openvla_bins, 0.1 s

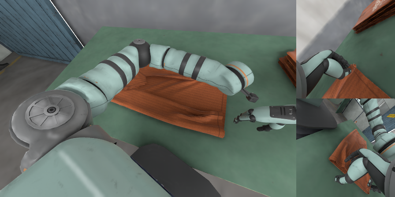R 310 82 349, 14 49 86, -90 -30 31, 32, tips 13 8 104, 13 70 105, 5 37 62. L 337 -72 473, 27 32 91, -56 82 -12, 1, tips 14 -35 102, 17 -48 104, 3 -48 104. Base. Head 38 50. Camera 466, -14 -49 -86

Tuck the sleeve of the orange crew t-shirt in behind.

128 128 128 128 128 128 104 128 128 128 128 128 128 128 128 128 128 130 130 129 129 127 0 128 128 128 128 128 128 128 128 128 128 128 128 128 128
